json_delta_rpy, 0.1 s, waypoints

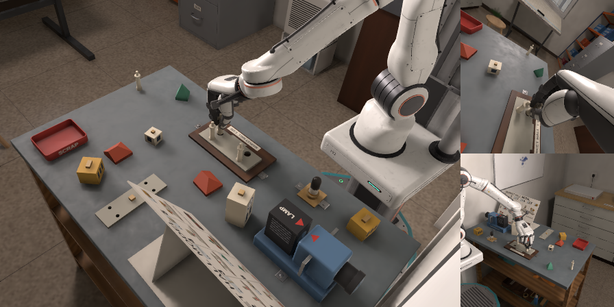R 444 -294 72, -2 -4 -100, -13 -99 5, 1, tips 21 56 176, 34 76 178, 8 81 177, -14 61 79, -31 59 72. Camera 964 373 849, -44 -52 -73, -80 60 6

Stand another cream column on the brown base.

{"arm": {"position": {"x": 0.1, "y": -0.1, "z": -8.0}, "rotation": {"roll": 0.2, "pitch": -0.6, "yaw": 0.0}, "grip": 0.00, "thumb": {"thumb_x": -0.8, "thumb_y": 12.0, "thumb_z": -4.0}, "index": {"index_x": -1.7, "index_y": -4.9, "index_z": -1.9}, "middle": {"middle_x": -0.3, "middle_y": -7.2, "middle_z": -3.2}, "ring": {"ring_x": -0.2, "ring_y": 0.5, "ring_z": -0.4}, "little": {"little_x": 0.6, "little_y": -0.1, "little_z": 0.1}}}
